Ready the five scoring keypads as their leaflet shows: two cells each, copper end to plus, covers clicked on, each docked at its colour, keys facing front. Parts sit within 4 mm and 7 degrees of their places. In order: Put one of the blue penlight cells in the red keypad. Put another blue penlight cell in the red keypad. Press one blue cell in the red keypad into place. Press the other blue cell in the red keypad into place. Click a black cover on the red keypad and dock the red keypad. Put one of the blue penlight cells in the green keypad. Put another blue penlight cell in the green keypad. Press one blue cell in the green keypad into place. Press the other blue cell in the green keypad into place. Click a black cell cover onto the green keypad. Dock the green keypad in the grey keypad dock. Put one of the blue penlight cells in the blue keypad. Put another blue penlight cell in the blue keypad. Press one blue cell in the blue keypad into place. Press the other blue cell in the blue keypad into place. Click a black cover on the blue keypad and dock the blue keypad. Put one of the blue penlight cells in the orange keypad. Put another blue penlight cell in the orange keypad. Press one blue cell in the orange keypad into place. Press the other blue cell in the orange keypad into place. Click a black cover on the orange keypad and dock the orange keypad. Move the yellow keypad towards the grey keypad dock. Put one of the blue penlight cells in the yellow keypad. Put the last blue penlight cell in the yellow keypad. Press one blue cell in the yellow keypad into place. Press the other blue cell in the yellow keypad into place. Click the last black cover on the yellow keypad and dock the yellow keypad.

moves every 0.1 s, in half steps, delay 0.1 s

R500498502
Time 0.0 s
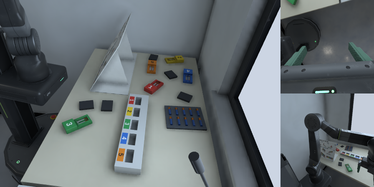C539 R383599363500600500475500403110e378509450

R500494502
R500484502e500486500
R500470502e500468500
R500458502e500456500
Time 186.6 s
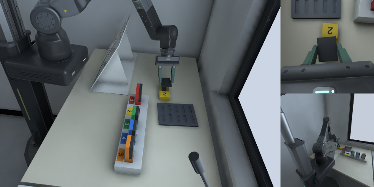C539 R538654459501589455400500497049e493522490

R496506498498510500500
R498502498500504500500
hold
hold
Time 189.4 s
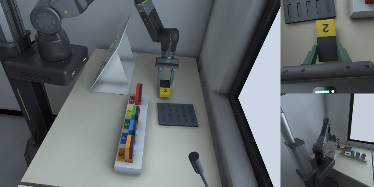C539 R538656458497588453400500507049e495524490

hold
R496488496503494510500
R493476493506488520500
R490468481509482527500
R485468467511478535500
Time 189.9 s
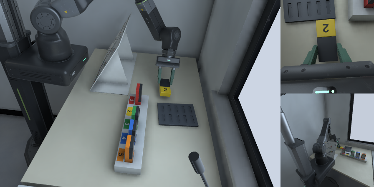C539 R537653457493589455400493503049e494523489

R481468452518474542500
R476470440523470548500
R476472434527468550500
R475472432529466548500
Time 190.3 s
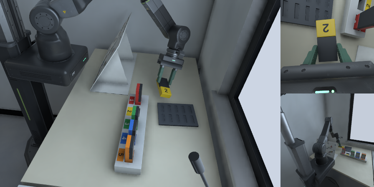C539 R534647448474589463408465481049e494522481

R475472432532468545500
R474472434534468543500
R474474434538470543500
R474474436540470540500
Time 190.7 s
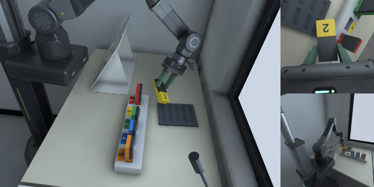C539 R529641434452584474432446451049e497525468

R472474436544472538500
R466474437546474538500
R458478438548476536500
R455482444549478533500
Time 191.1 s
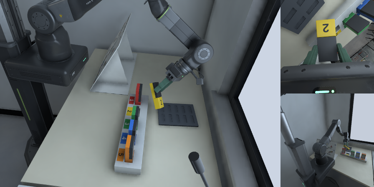C539 R523636420433573488460451422049e499532455

R447490455551480531500
R444496465553482527500
R446500481546486524500
R455504492538490519500
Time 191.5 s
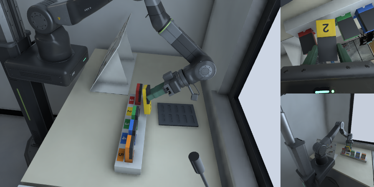C539 R512634410419558502482478404049e500539444

R468504501527494511500
R478504502519496508500
R486502503511498505500
hold
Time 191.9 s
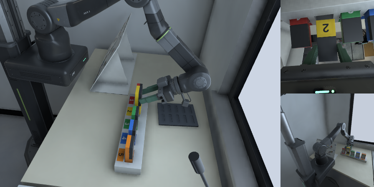C539 R505635409413548510488499401049e500543440

hold
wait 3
R498498502
R498498504
hold
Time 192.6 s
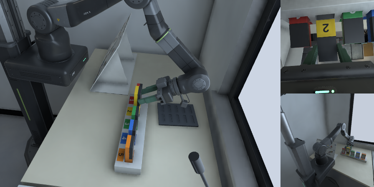C539 R504635409412547510488500401049e500544440

hold
hold
R498504500
R498512500
R498516500
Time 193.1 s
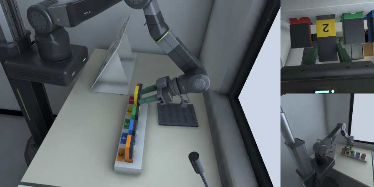C539 R504636409412547510488500401049e500544440

R498516502
R498520502
R498526502
R498526500
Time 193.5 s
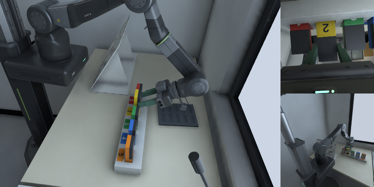C539 R504640409412547510488500401049e501547440

R498524500
R498516500
R498510502
hold
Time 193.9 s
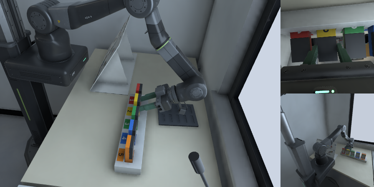C539 R504645409412547510488500401049e503551439

hold
R500498500
hold
hold
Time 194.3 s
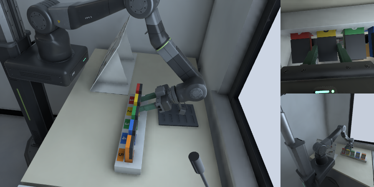C539 R505646409412547510488500401049e503551439

R498500502500500500510
R498498502500500500509
hold
R498498500
R500498500
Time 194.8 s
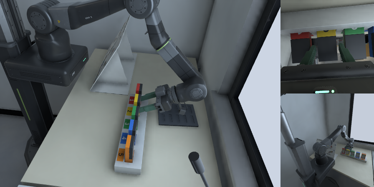C539 R505645409412547510488500401058e503551439

R508488499500500496500
R516476500499500492500
R524462500499500486500
R528450497498500480500
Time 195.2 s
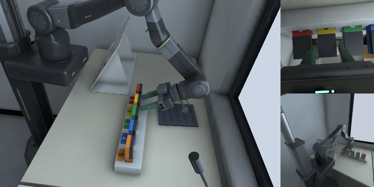C539 R507642409414550510488501401058e502549439

R530434497497500472500
R530424497495500464500
R524420498494500460500
R516426498494500460500
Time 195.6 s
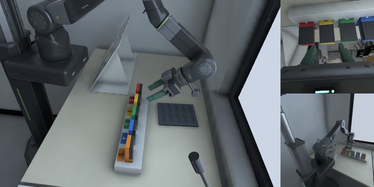C539 R514628408427568508489500401058e496534442

R508436499496500462500
R504448502497500468500
R500470502498500482500
R498490502499500494500
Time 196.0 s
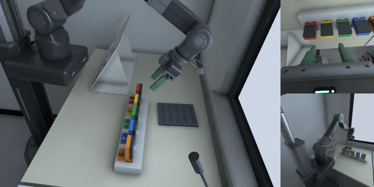C539 R516616408447584506489500401058e484514445

R500500500
hold
hold
hold
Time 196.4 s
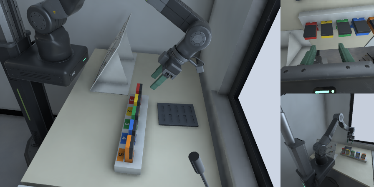C539 R516616408447585506489500401058e483513445

hold
hold
hold
hold
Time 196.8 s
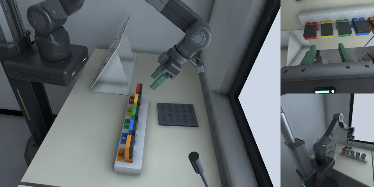C539 R516616408447585506489500401058e483513445

hold
hold
hold
hold
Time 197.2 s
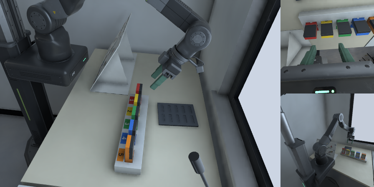C539 R516616408447585506489500401058e483513445

done
